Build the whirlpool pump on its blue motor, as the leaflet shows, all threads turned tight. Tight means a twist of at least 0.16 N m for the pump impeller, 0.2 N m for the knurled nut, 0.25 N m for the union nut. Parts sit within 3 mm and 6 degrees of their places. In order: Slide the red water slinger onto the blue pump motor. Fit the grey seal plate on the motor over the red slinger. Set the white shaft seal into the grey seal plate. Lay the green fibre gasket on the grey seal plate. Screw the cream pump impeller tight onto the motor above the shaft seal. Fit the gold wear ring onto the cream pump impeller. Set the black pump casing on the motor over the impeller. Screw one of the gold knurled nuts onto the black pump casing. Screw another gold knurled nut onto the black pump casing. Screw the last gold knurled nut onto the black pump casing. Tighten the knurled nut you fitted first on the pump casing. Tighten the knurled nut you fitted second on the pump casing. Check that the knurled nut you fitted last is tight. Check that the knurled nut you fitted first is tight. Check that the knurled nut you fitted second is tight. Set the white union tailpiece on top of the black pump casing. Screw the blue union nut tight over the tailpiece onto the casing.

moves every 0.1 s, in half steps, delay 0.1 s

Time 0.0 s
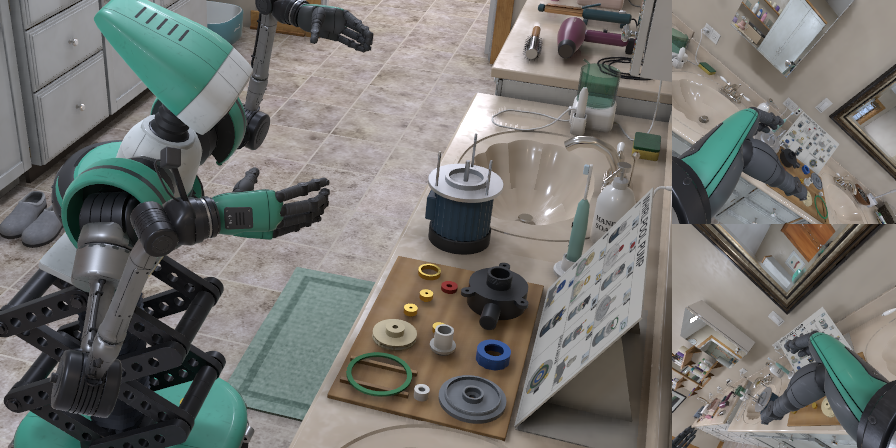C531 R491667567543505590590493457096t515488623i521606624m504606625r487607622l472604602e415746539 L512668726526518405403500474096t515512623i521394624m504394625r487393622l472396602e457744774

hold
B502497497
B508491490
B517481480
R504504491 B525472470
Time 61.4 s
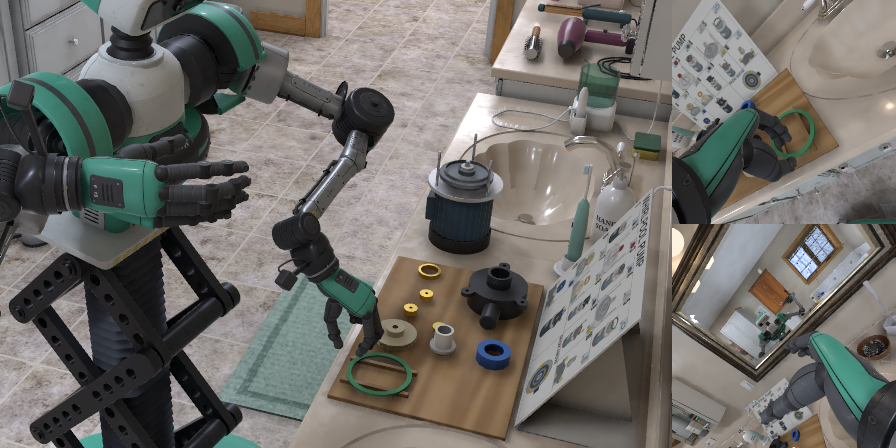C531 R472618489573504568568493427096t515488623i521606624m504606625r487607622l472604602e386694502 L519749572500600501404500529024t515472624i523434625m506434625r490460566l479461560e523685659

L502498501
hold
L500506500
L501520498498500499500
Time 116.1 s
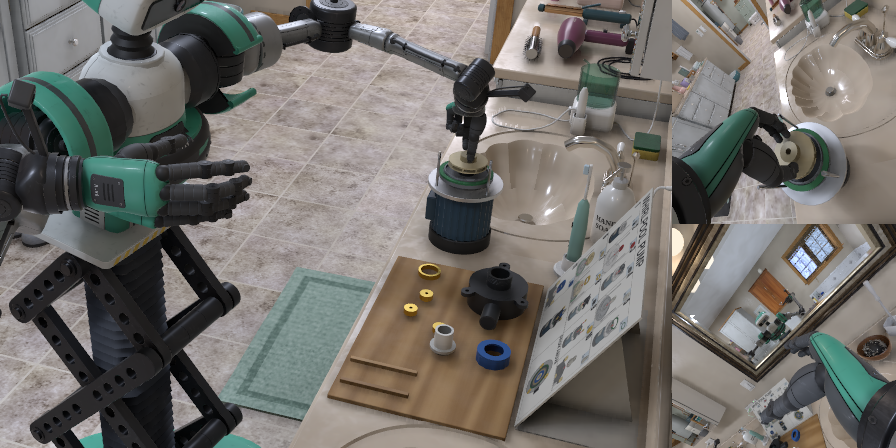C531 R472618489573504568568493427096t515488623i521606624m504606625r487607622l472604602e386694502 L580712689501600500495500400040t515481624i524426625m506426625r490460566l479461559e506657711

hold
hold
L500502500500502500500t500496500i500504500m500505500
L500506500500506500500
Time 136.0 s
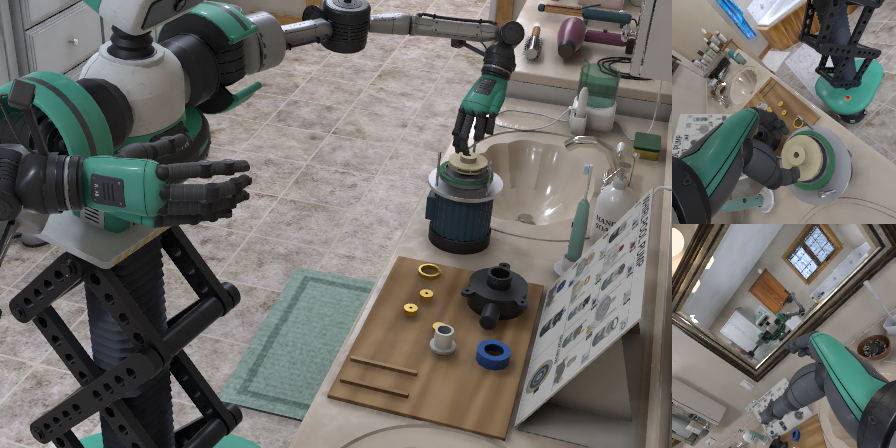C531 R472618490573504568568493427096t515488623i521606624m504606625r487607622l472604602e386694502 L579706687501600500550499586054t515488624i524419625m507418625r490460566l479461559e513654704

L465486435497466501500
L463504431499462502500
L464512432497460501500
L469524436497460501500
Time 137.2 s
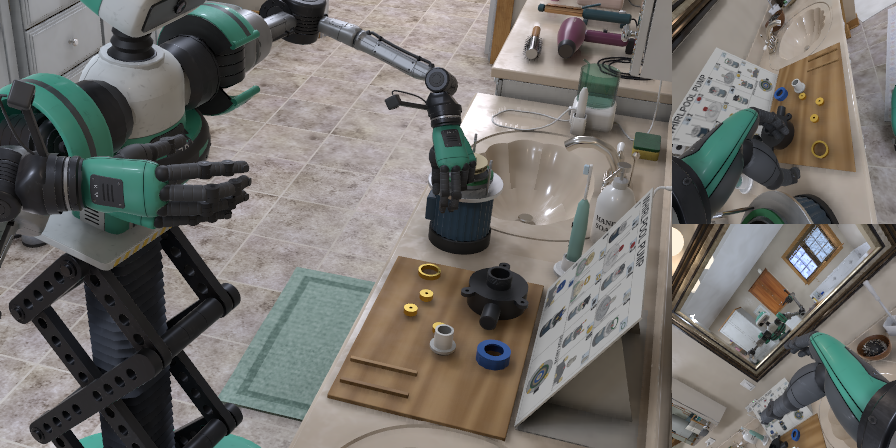C531 R472618490573504568568493427096t515488623i521606624m504606625r487607622l472604602e386694502 L563726656501600499471502596055t515488624i524419625m507418625r490460566l479461559e490657723

L483578473498462499500e501504498
L485582474498466499500
L487584479499470497500
L492574488501480498500
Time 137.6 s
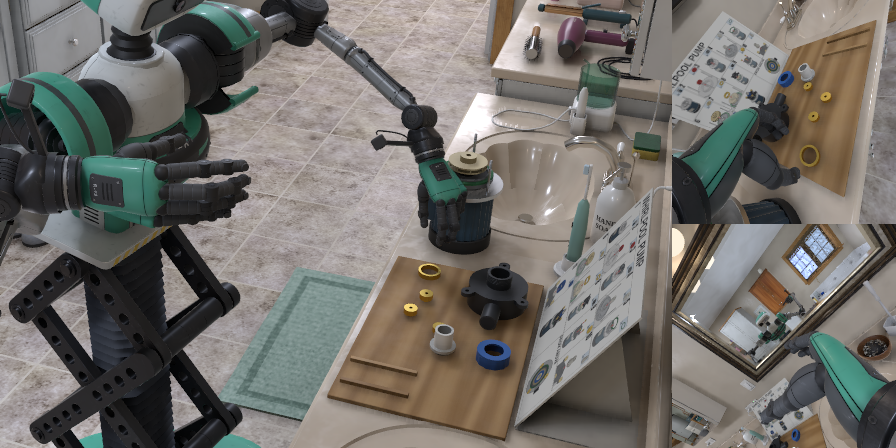C531 R472618490573504568568493427096t515488623i521606624m504606625r487607622l472604602e386694502 L561742651502600498448503586055t515488624i524419625m507418625r490460566l479461559e492658722

L495556496
L498532499
hold
hold
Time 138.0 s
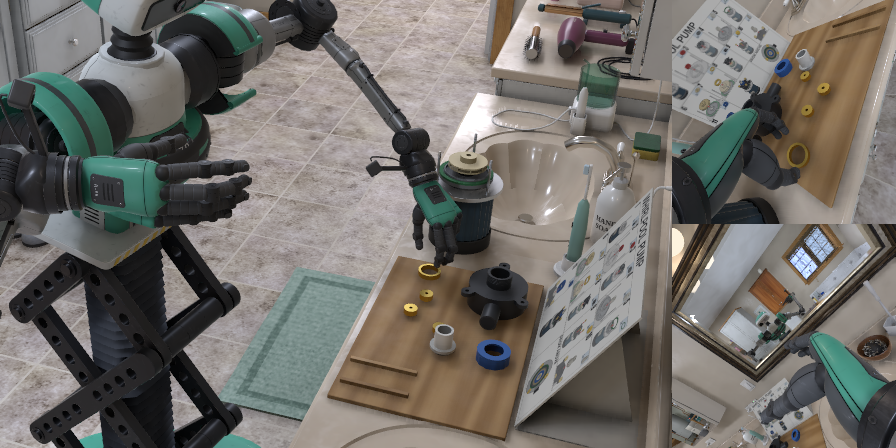C531 R472618490573504568568493427096t515488623i521606624m504606625r487607622l472604602e386694502 L560750650502600498445503584055t515488624i524419625m507418625r490460566l479461559e495658720

L499500502
L499502502
L501514503
L502528501498500499500
L502536501
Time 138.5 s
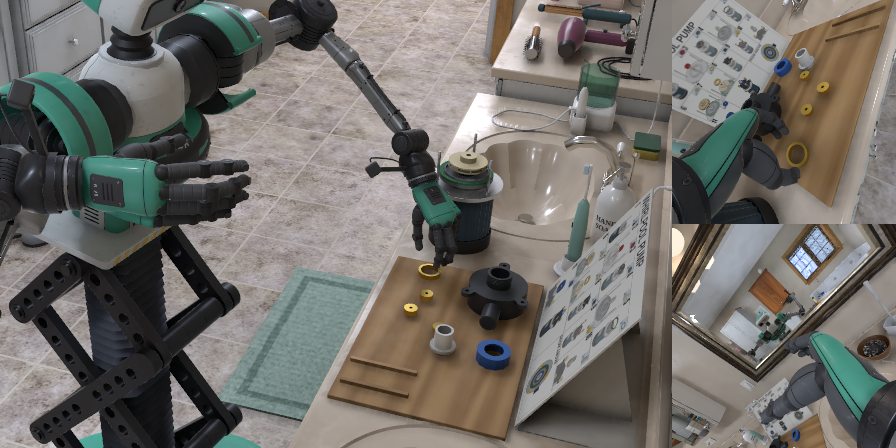C531 R472618490573504568568493427096t515488623i521606624m504606625r487607622l472604602e386694502 L560751651502600498445503584055t515488624i524419625m507418625r490460566l479461559e495658720

L502536501
L502528501
L499520502
hold
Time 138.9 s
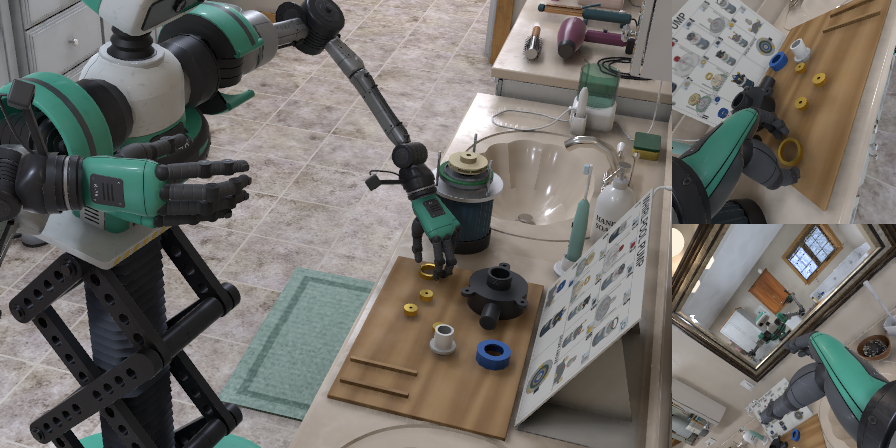C531 R472618490573504568568493427096t515488623i521606624m504606625r487607622l472604602e386694502 L561758651502600498445503584055t515488624i524419625m507418625r490460566l479461559e498660718

hold
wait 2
L500504500
L500506500t501501500
hold
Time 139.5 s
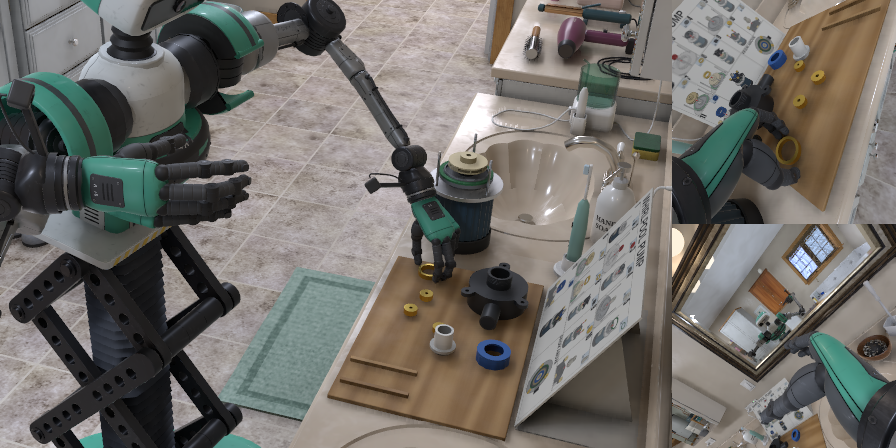C531 R472618490573504568568493427096t515488623i521606624m504606625r487607622l472604602e386694502 L560759651503600498445503584055t515488624i524419625m507418625r490460566l479461559e499660717

hold
L500506500
Lt500500501
Lt500497501i500503500m500503500
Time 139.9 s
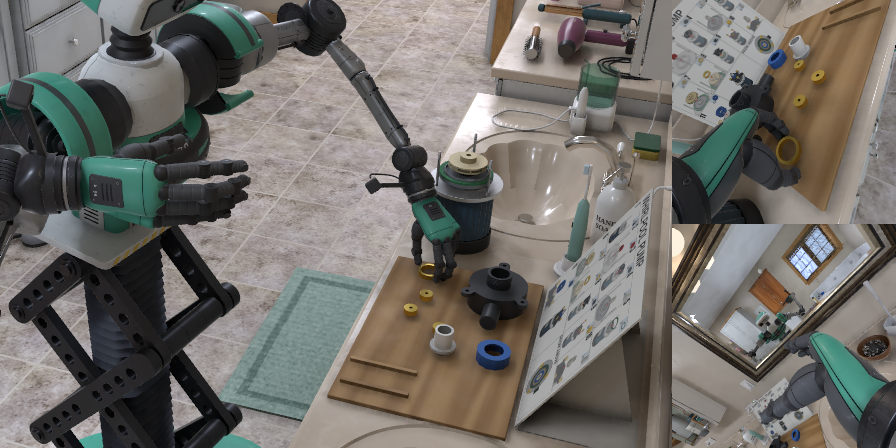C531 R472618490573504568568493427096t515488623i521606624m504606625r487607622l472604602e386694502 L561759651502600498445503584056t516489624i524419625m507418625r490460566l479461559e499660717

Lt499495500i500505500m500505500
Li500505500m500505500
Li500505500m500505500
Lt499495500i500505500m500505500
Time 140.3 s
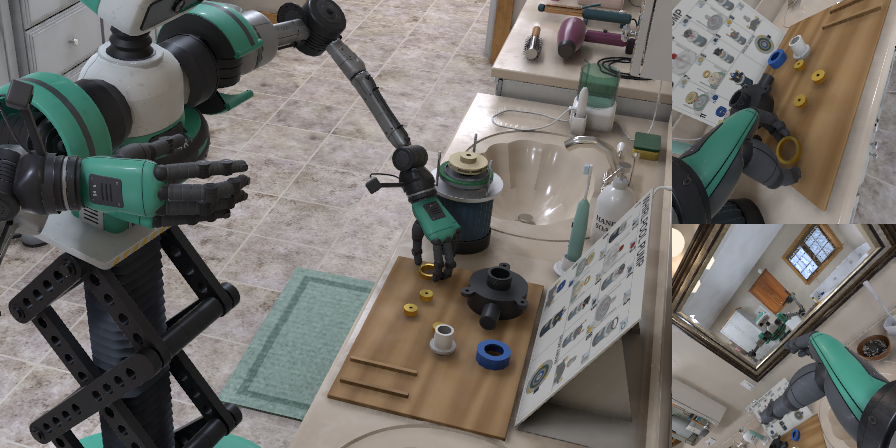C531 R472618490573504568568493427096t515488623i521606624m504606625r487607622l472604602e386694502 L561759651502600498445503584050t516488624i524423625m506422625r490460566l479461559e499660717

Li500505500m500505500
Lt499495500i500505500m500505500
Lt499494500i500505500m500505500
Li500505500m500505500
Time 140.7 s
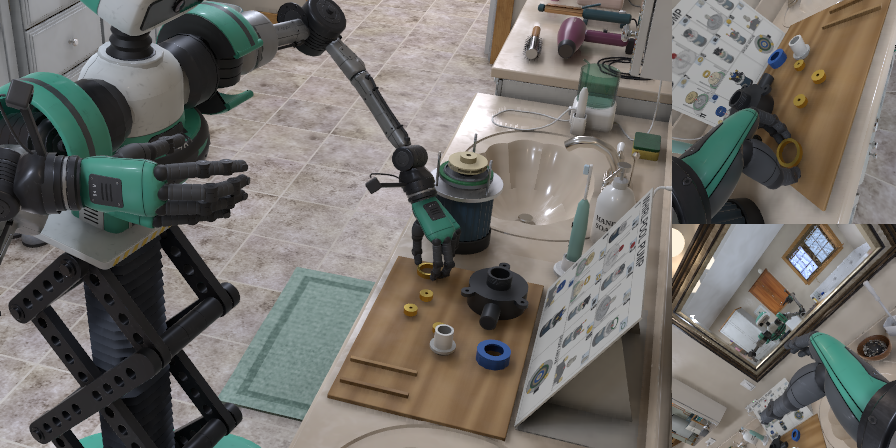C531 R472618490573504568568493427096t515488623i521606624m504606625r487607622l472604602e386694502 L561759651502600498445503584044t516488624i524429625m506428625r490460566l479461559e499660717

Li500505500m500505500
Lt499498500i500501500m500501500
Lt500493499i500502499m500502499r500500499
Lt500487499i499504499m500503499r500500497l500500498
Lt500484498i499505499m500505498
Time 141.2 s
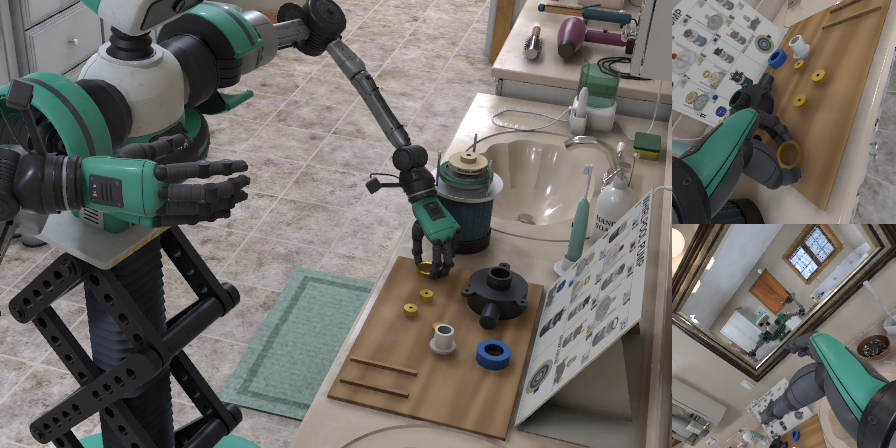C531 R472618490573504568568493427096t515488623i521606624m504606625r487607622l472604602e386694502 L561759651502600498445503584041t516488624i524433625m506432625r490460566l479461559e499660717

L498504499i499505499r500500497l501500497
L499496497t500483498i499506499m499506498r500500497
L499484497l501499498
L501464498r500500497l500500498
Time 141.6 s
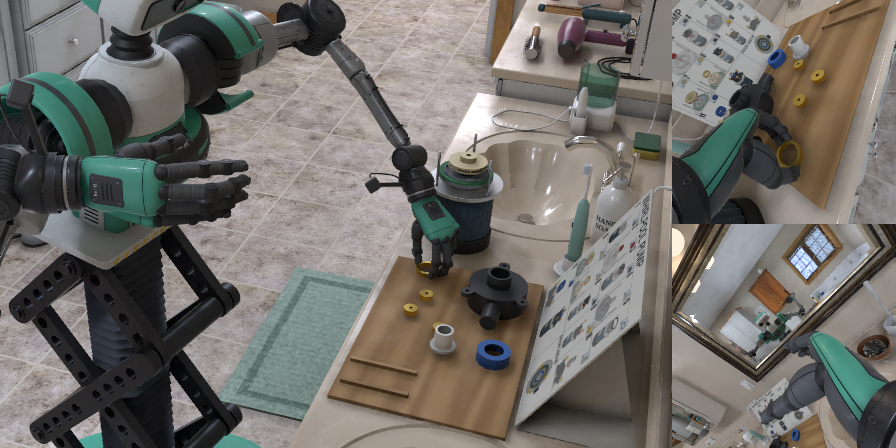C531 R472618490573504568568493427096t515488623i521606624m504606625r487607622l472604602e386694502 L560759651502600498445503584038t515486624i523433626m506432625r490460562l479460556e499660717

L500448500t501489499i500505499m500505499l500500498
L500446500r500499497l500500498
L500458500r500499497l500499498
L501476498m500506498l500499498
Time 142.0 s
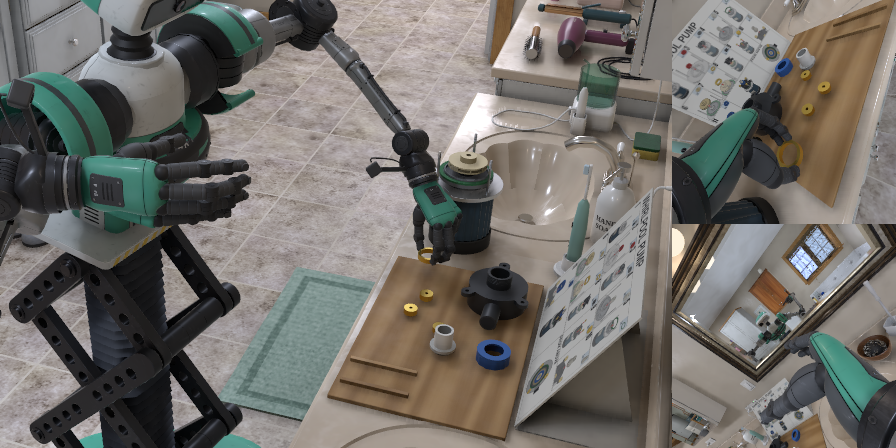C531 R472618490573504568568493427096t515488623i521606624m504606625r487607622l472604602e386694502 L561749651503600498445504584038t515486624i524433626m506432626r490459559l479460553e495658720

hold
Lr500499499l500499498
hold
L499496502
L501478503500498500500i499506498r499499499
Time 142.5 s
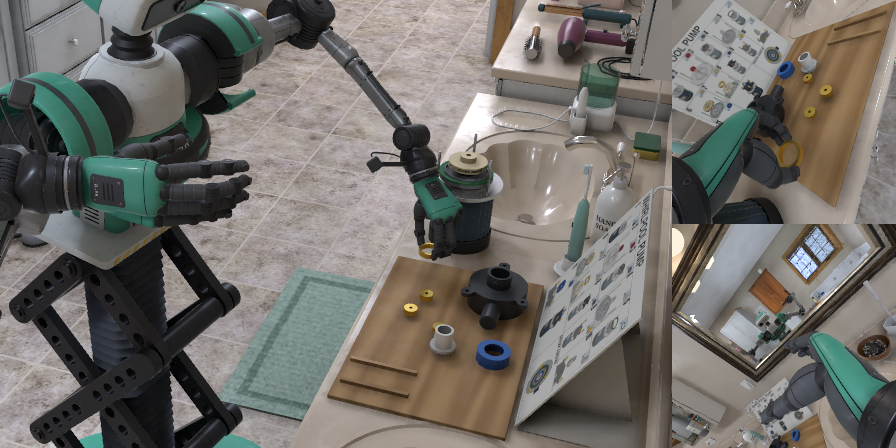C531 R472618490573504568568493427096t515488623i521606624m504606625r487607622l472604602e386694502 L561747651503600498445503584038t515486624i524433626m506432626r490458557l478458551e494658721

L504454506500494500500
L510428517500484500500
Re500498500 L516408529499474502500e452498525
L520398535499470502500
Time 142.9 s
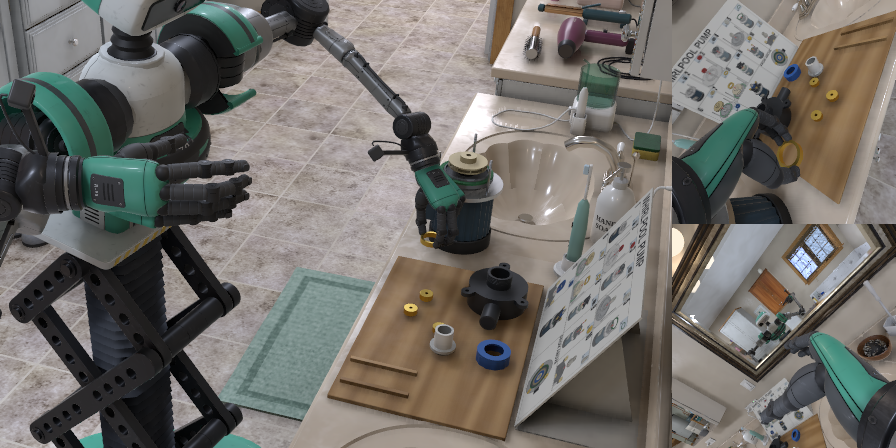C531 R472618490573504568568493427096t515488623i521606624m504606625r487607622l472604602e386694502 L561739652503600498441503581038t515486624i524433625m506432626r490458556l478458551e489657723

L521394537500468500500t501486499m500506498r500499500
L523398543500466500500t501485498i499507498m500507497
L527402547500466500500t501484498
L534416561499464502500
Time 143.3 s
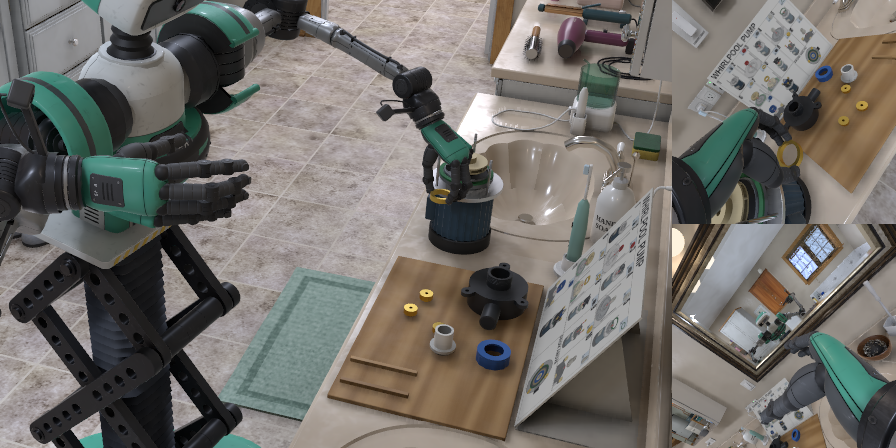C531 R472618490573504568568493427096t515488623i521606624m504606625r487607622l472604602e386694502 L565718660503600497424504565038t515486625i524433625m506432625r490457556l478458551e480656728

L541432575500464500500
L548458589500464500500t501486498i499506499m500506498e492506503
L550480594500466500500t501488498i499505499
L545504586500472500500m500505499
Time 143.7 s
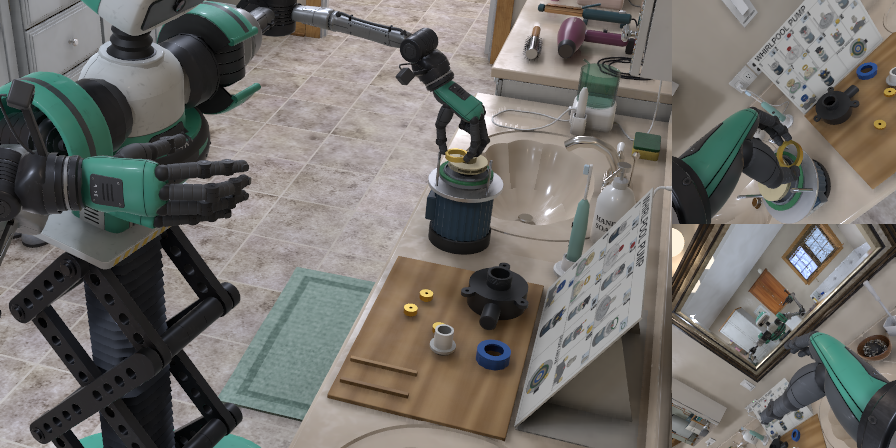C531 R472618490573504568568493427096t515488623i521606624m504606625r487607622l472604602e386694502 L573704675503600497410504544038t515486625i524433625m506432625r490457556l478458551e477656729

L534520567500478500500t501487499i499506499
L521530537t501486498m499507498
L509532515501494498500t501485498i499508498
L501522503t501486498i499507498
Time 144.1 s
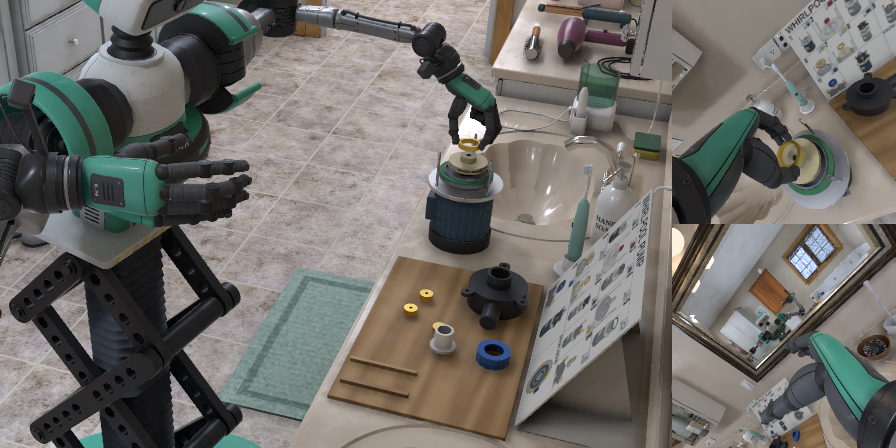C531 R472618490573504568568493427096t515488623i521606624m504606625r487607622l472604602e386694502 L580707689503600497405504530038t515485624i523433626m506432626r490457556l478458551e477656728

Lt501489499i500506499m500506498
hold
hold
L499504497504500502500
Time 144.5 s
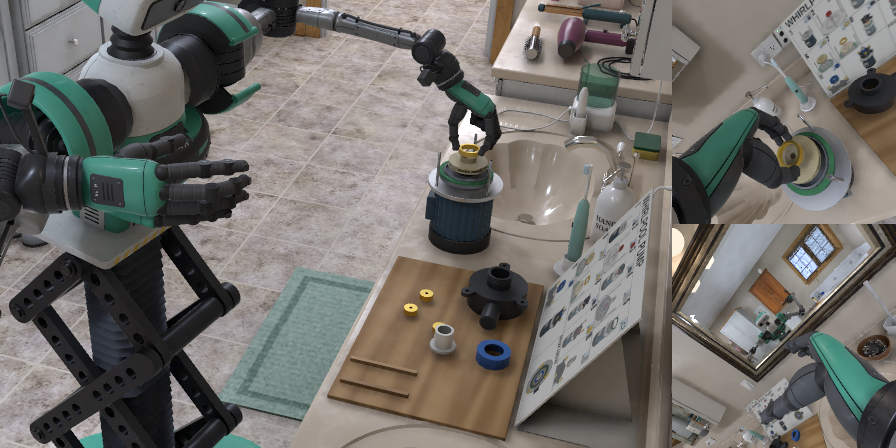C531 R472618490573504568568493427096t515488623i521606624m504606625r487607622l472604602e386694502 L581710689504600497404504529038t515486625i524433626m506432626r490457556l478458551e477656728

L499508497505500502500
L499512497
L498516499
L498516499
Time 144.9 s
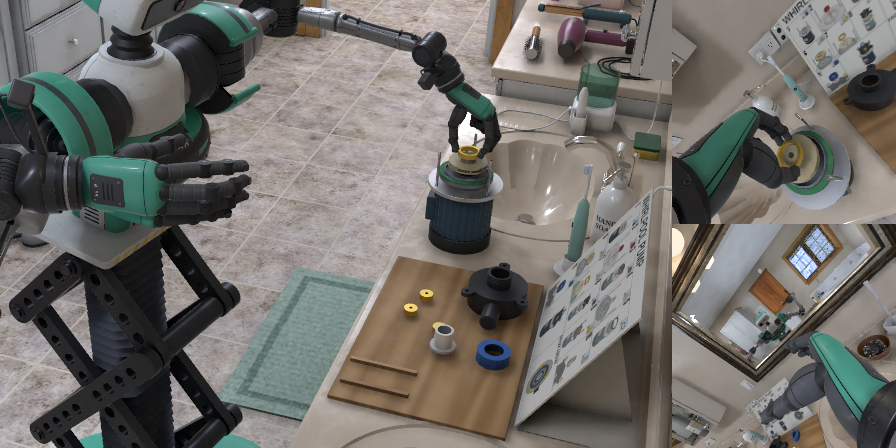C531 R472618490573504568568493427096t515488623i521606624m504606625r487607622l472604602e386694502 L581711689503600500404503529038t515486625i524433626m506432626r490457556l478458551e478656728

L500514500
L500508500
hold
hold
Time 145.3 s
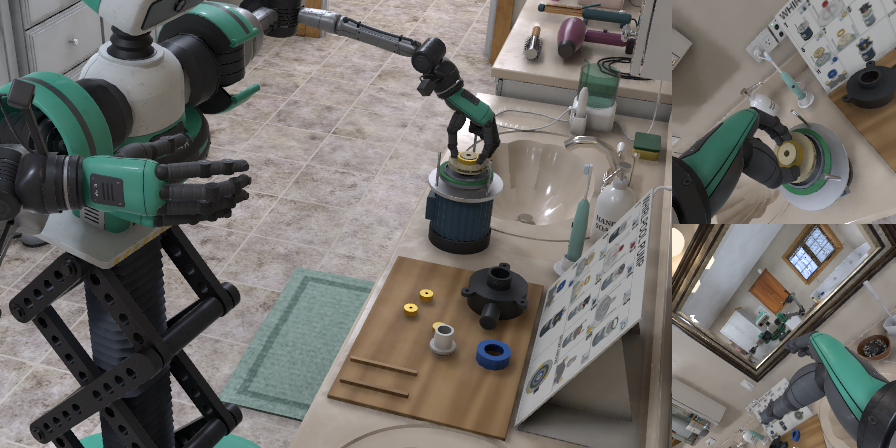C531 R472618490573504568568493427096t515488623i521606624m504606625r487607622l472604602e386694502 L581714689503600500404503529038t515486625i524433626m506432625r490457556l478458551e479656728

Lt501494499i499503499m500503499
Lt501500500i500501500m500501500
Lt500501500i500499500m500499500
Lt500501500i500498500m500498500
Lt500502500i500497500m500497500
Lt500503500i500497500m500497500
Lt500506500i500490500m500490500r500502503l500501503
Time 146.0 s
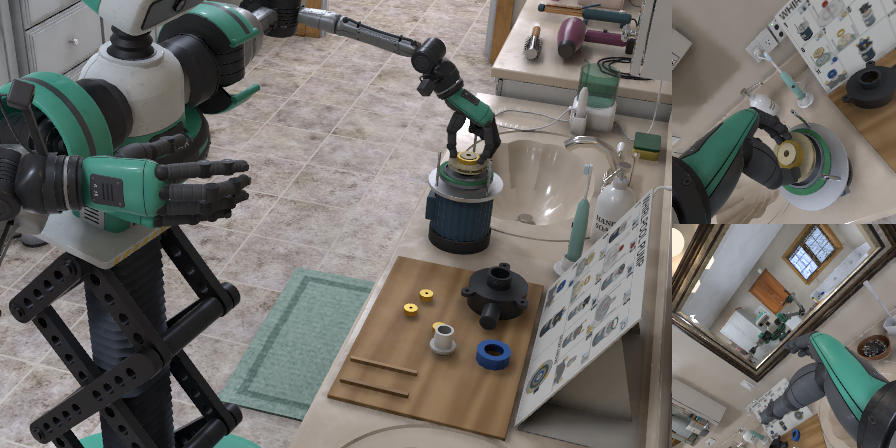C531 R472618490573504568568493427096t515488623i521606624m504606625r487607622l472604602e386694502 L580714689503600500404503529043t515488624i524430626m506429626r490457556l478458551e479656728

Li500490500r500503504
Lr500502507l501502506
L499500502t500501500i500498500l501501503
Lt500497500r500500504
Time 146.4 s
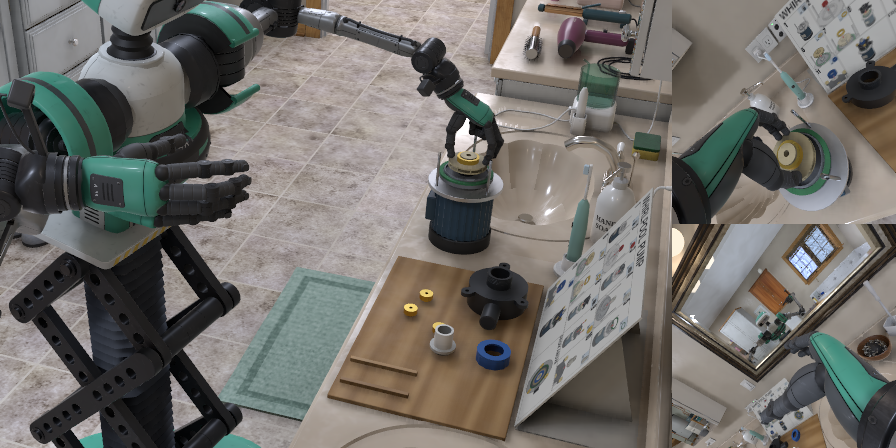C531 R472618490573504568568493427096t515488623i521606624m504606625r487607622l472604602e386694502 L580714689503600500404503529058t515493624i524420626m506420626r490460562l478460555e479656728

Lt500495500l500500502
Lt500494500m500501500r500500502
Lt500495500r500500502
Ll500500502
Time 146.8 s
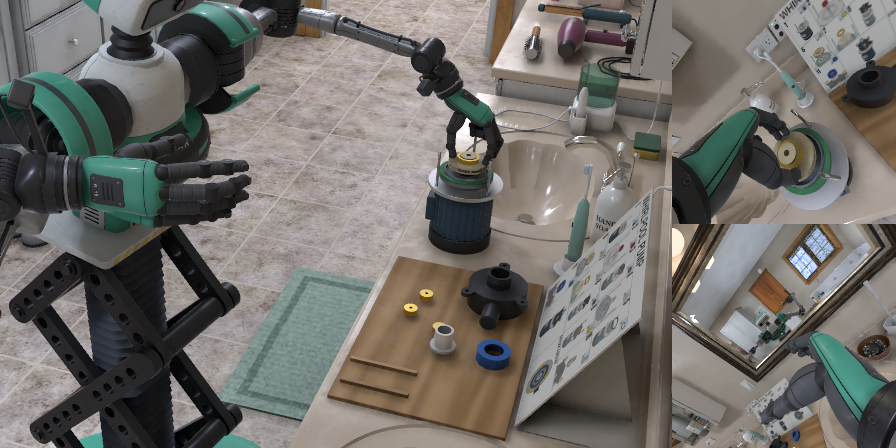C531 R472618490573504568568493427096t515488623i521606624m504606625r487607622l472604602e386694502 L580714689503600500404503529053t515488624i524421626m506420626r490460565l478460558e478656728

L500490500t500503500i500495500m500495500
L500476500t500504500
L501456492498496499500
L503440477496490500500
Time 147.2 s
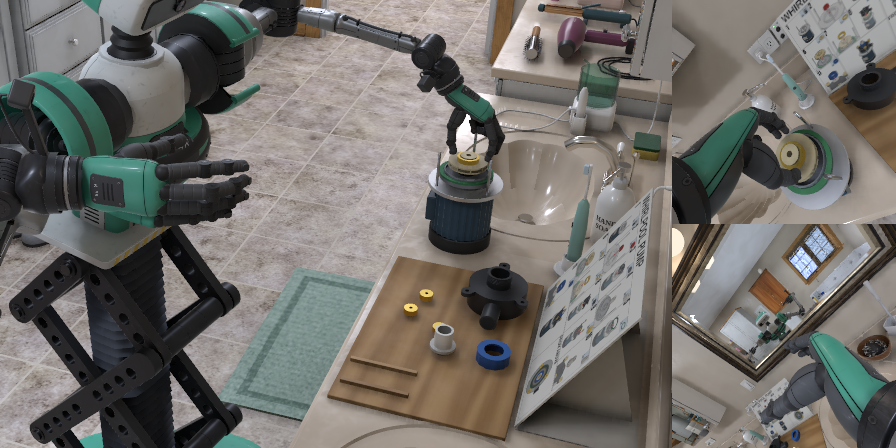C531 R472618490573504568568493427096t515488623i521606624m504606625r487607622l472604602e386694502 L580711689503600500404503529059t515490624i524416626m506416626r490460566l478460559e478656728

L507444459491482500500
L510466443486474502500
L512490433484470502500
L512502429482468501500
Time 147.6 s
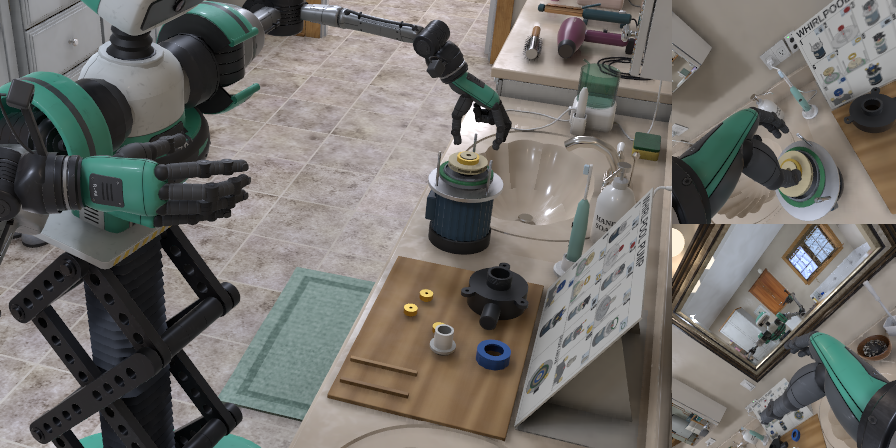C531 R472618490573504568568493427096t515488623i521606624m504606625r487607622l472604602e386694502 L582702680503600492401504514060t515491624i524416626m506416626r490460566l478460559e481655727

L511510431482466501500
L510514432483466499500
L509520434484466497500
L507526435482466496500
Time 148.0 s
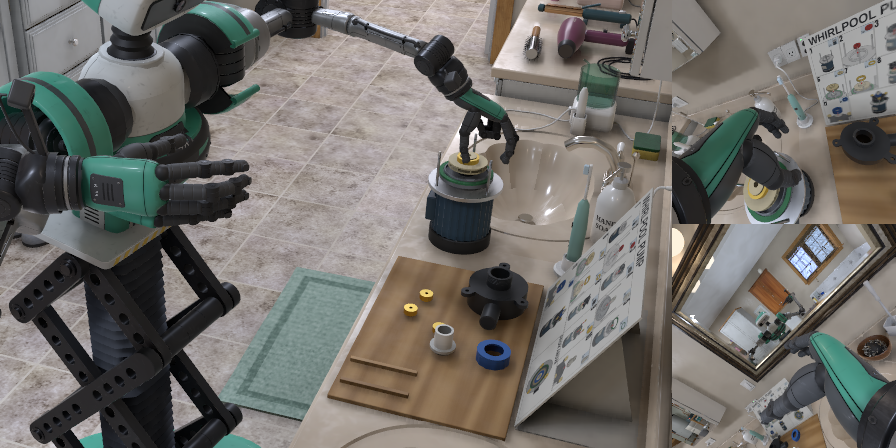C531 R472618490573504568568493427096t515488623i521606624m504606625r487607622l472604602e386694502 L584704665506598481401504490060t515491624i524416626m506416626r490460566l478460559e488655724

L508532438482466496500
L507538440483466495500
L506540441484466493500
L505544443482466490500
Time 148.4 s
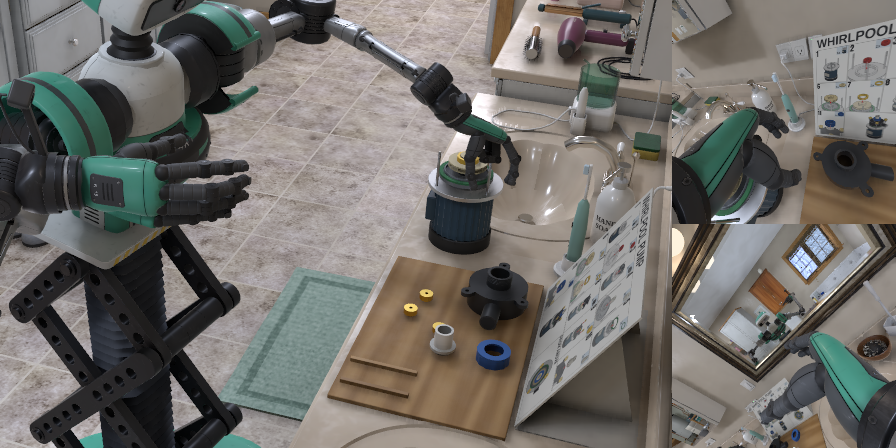C531 R472618490573504568568493427096t515488623i521606624m504606625r487607622l472604602e386694502 L586712651516594471407504464060t515491624i524416626m506416626r490460566l478460559e498656718

L505546443482466490500
L506546441484468493500e552508455
L506546441484468493500e552508451
L508542442484466491500e553512445
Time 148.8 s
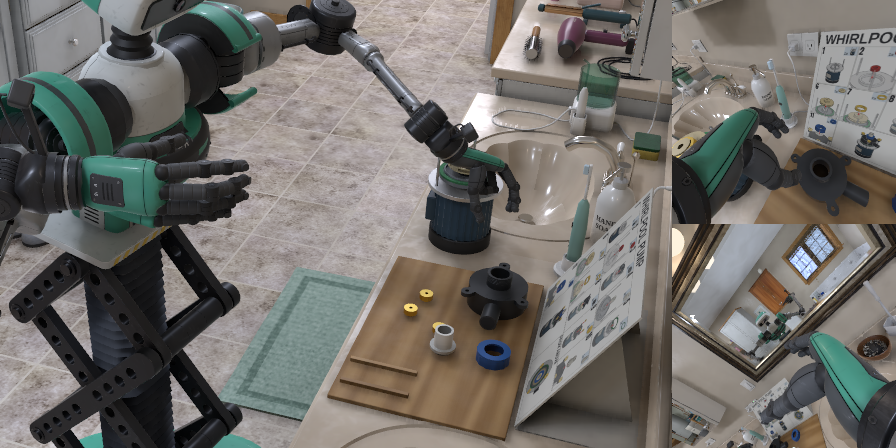C531 R472618490573504568568493427096t515488623i521606624m504606625r487607622l472604602e386694502 L588720640527590466416504446060t515491624i524416626m506416626r490460566l478460559e505658712

L504552445484466493500e551520439
L505560450485470494500
L503562462489478495500
L501552478495488496500
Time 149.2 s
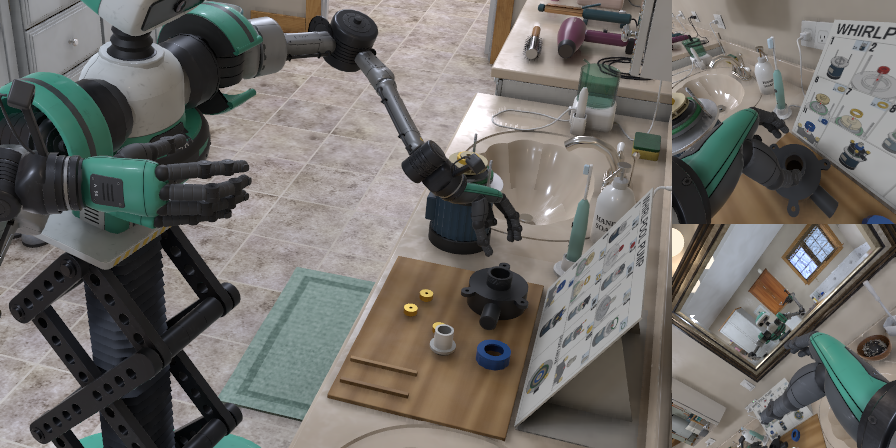C531 R472618489573504568568493427096t515488623i521606624m504606625r487607622l472604602e386694502 L590733628540584463431501427060t515491624i524416626m506416626r490460566l478460559e517663698

L501534494
L499516502
hold
hold
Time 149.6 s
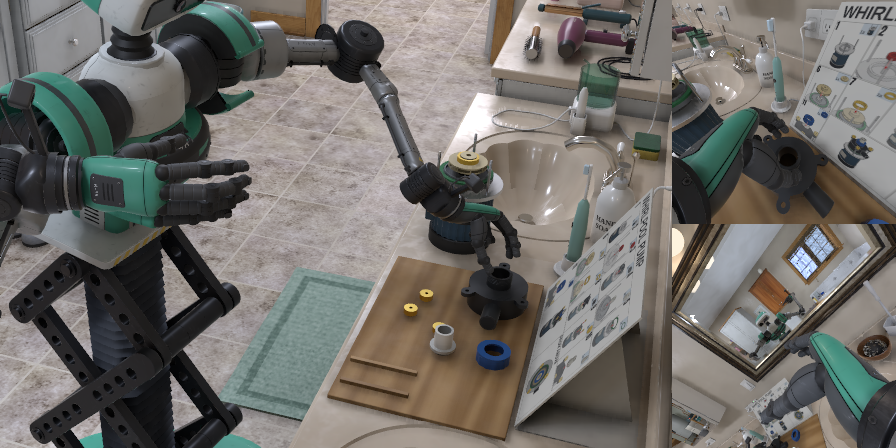C531 R472618490573504568568493427096t515488623i521606624m504606625r487607622l472604602e386694502 L590738628541584464433501426060t515491624i524416626m506416626r490460566l478460559e518665695

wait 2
L501512498497498501500
L501526498
L500534500499498502500
L499530502
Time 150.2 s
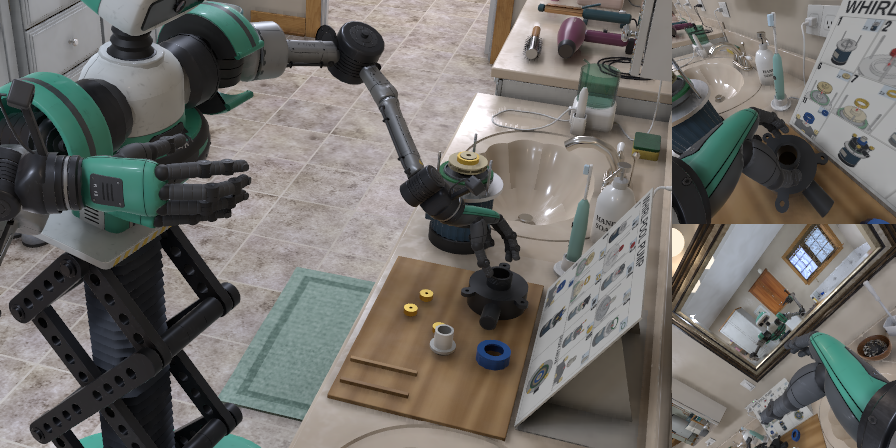C531 R472618490573504568568493427096t515488623i521606624m504606625r487607622l472604602e386694502 L590740627541583463433500425060t515491624i524416626m506416626r490460566l478460559e519666694

L500522500
L500518500
hold
hold
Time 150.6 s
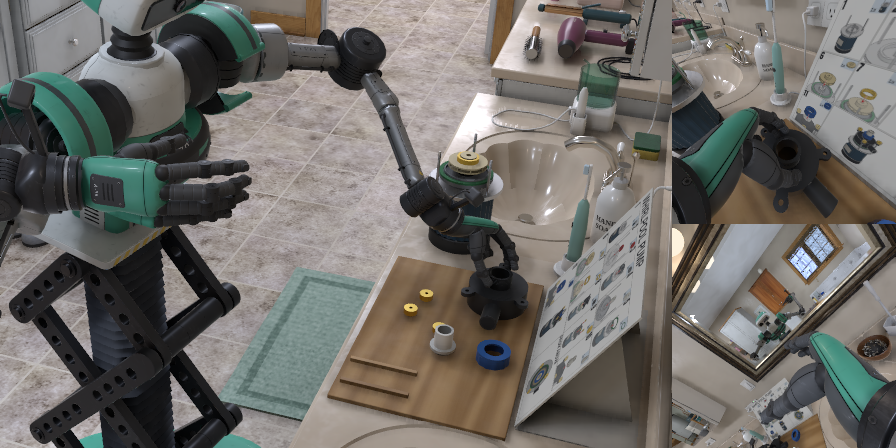C531 R472618490573504568568493427096t515488623i521606624m504606625r487607622l472604602e386694502 L590745627541584464434500425060t515491624i524416626m506416626r490460566l478460559e519668693

hold
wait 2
Lt500494500i500503500m500505500
hold
Li500503500m500505500
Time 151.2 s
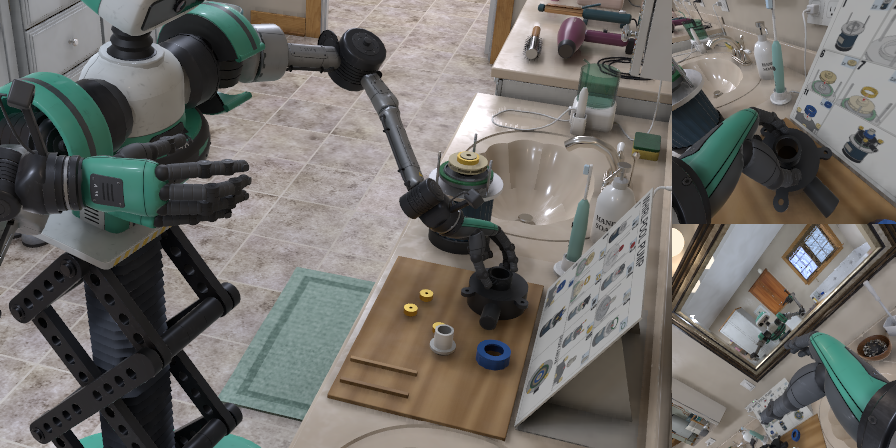C531 R472618490573504568568493427096t515488623i521606624m504606625r487607622l472604602e386694502 L590746627541584464434500425056t515489625i524417626m506418626r490460566l478460559e519668693

Lt500496500i500504500m500506500
Lt500496500i500505500m500506500
Lt500496500i500506500m500506500
Lt500496500i500507499m500500499
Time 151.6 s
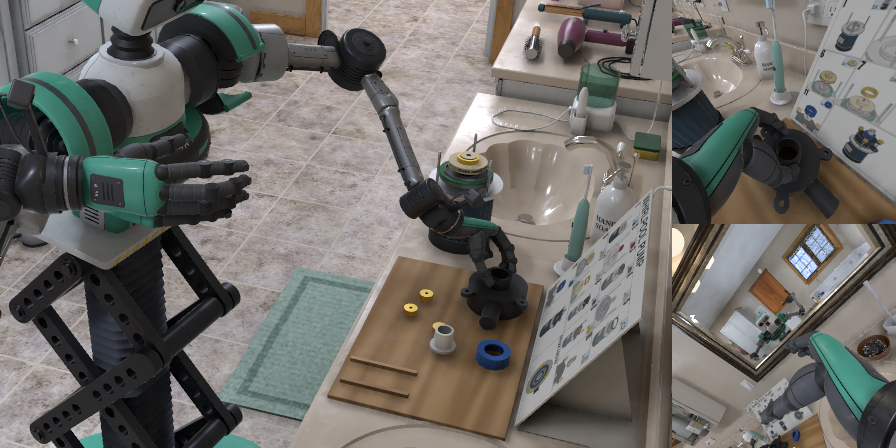C531 R472618490573504568568493427096t515488623i521606624m504606625r487607622l472604602e386694502 L590746627541584464434500425045t515483625i524422626m506424626r490460566l478460559e519668693

Lt500501500i500507499
Lt499500500i500502500m500502500
Lt500488498i499507499m500508499r500500499l501500499
Lt502474494i498511498m500514497r500500497l501500498
